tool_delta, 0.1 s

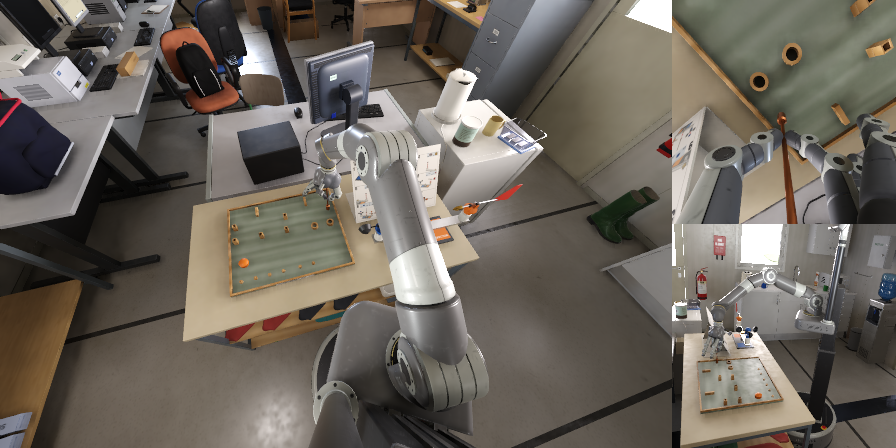R -40 812 662, -5 100 2, -90 -5 42, 0, tips 0 -13 175, 30 102 173, 0 10 178, -30 102 173. Base. Camera 925, 0 85 53, 100 0 0

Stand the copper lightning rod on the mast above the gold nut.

R499492469t500512495i500496502m500479490r500497502 B500500500
